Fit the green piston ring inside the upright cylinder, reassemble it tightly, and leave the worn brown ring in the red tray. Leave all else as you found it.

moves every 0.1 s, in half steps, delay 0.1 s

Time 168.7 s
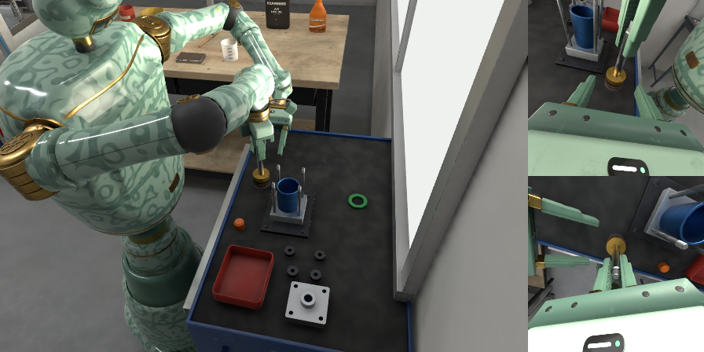C545 R489675436500600500534500406015e469598371 L492685447480547414403500522070e467630550

L486524453
L486524453e519530475
L490522459e517526477
L492516470
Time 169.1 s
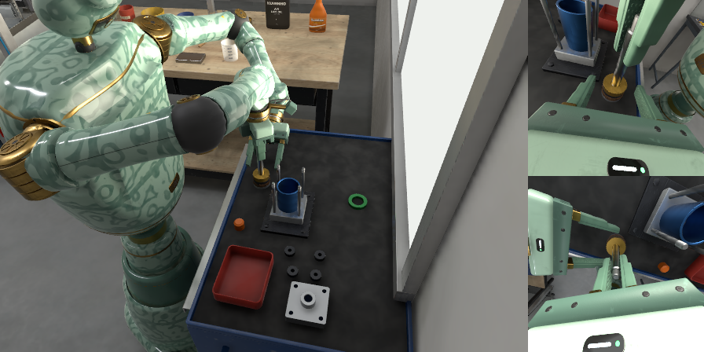C545 R489675436500600500534500406015e469598371 L489690437480547414403500522070e471635544

L495510480
L497506490
hold
hold
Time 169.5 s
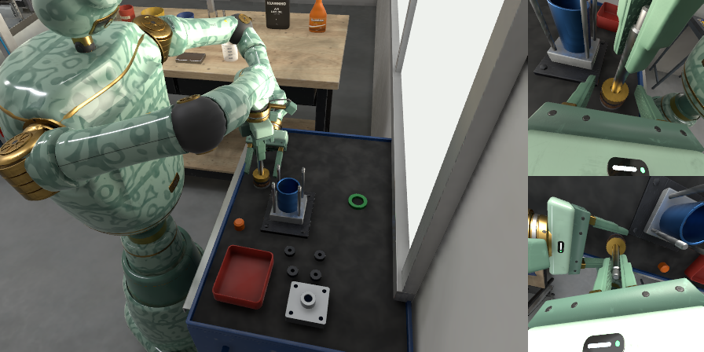C545 R489675436500600500534500406015e469598371 L489692434480547414403500522070e473636543

L500498500500500500466
hold
hold
hold
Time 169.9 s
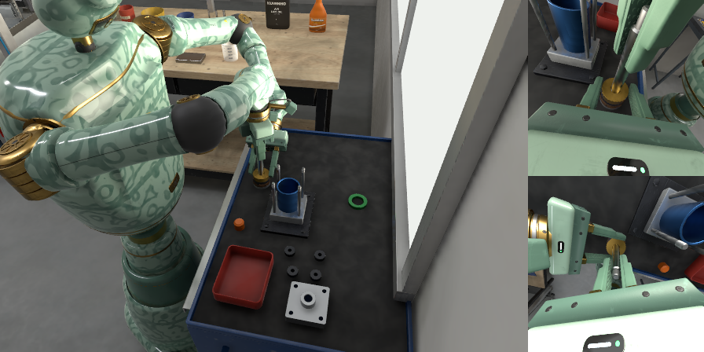C545 R490675436500600500534500406015e469598371 L489691434480547414403500522046e473636543

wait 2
R498502500500514500500
R498502500500536500500
R498502500500574500500
R498502500500608500500
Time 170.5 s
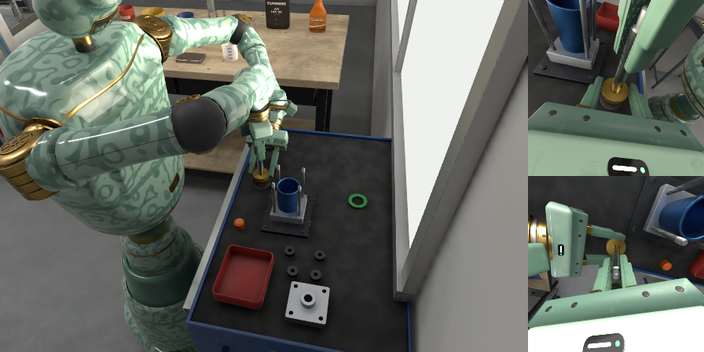C545 R490675436500600500518500402015e469598371 L488691434480547414403500523046e473636542

R498502500500624500500
R500502500500628500500
R500502500500628500500
R498502500500626500500
